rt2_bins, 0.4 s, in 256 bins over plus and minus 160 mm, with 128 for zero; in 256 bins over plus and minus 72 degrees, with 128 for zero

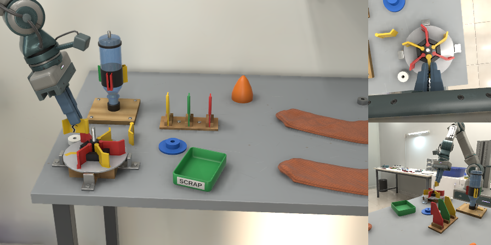R 462 -95 115, 35 -1 -94, -2 -100 1, 3. Camera 751 -1093 678, -6 87 -49, 100 7 0

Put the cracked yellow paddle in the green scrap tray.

0 181 121 148 128 128 110 254
